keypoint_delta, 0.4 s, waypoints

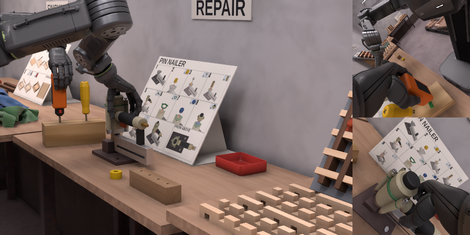R -151 290 1580, 4 100 -8, 81 1 59, 52, tips 13 7 105, 18 72 106, 3 72 105, -10 72 102, -23 73 92. L -372 232 1763, -1 100 2, -37 -2 93, 36, tips 9 -14 104, 18 -62 105, 4 -63 105, -10 -64 103, -23 -57 92. Base. Camera 422, 0 19 98, 100 0 0

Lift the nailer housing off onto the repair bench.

R500504500503500503496500497t500502500i500498500m500497500r500497500l500497500 L500500500505500486494499514t506456480i499527491m500516496r501508498l500500500 B500500500
